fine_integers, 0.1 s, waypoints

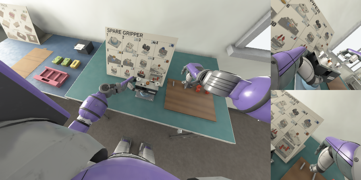R 451 -161 995, 24 5 -97, 95 18 24, 23, tips 15 20 124, 16 72 126, 6 43 74, -10 40 66. L 380 46 920, -3 -98 -19, -100 4 0, 50, tips 15 -14 124, 21 -79 126, 4 -79 125, -12 -79 122. Base. Head 15 61. Camera 85 17 1402, 47 13 -87, 26 -97 0
45109,-16092,99458,18957,22936,2845,2282,1537,2000,12449,1552,7225,12571,593,4340,7441,-1004,4030,6583,37986,4609,91993,13188,-13732,10909,4991,1544,-1392,12421,2126,-7859,12557,434,-7907,12521,-1185,-7863,12191,0,0,0,2615,10653

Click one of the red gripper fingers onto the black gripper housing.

47586,-22207,98635,20362,22909,1649,1064,1637,3100,12249,1652,6025,12271,593,4340,7241,-1004,4030,6383,37910,4606,91901,13229,-13725,10870,3542,1607,-5089,11420,2017,-5670,12102,363,-6808,12218,-1235,-7290,12120,-3,12,-3,2609,10602
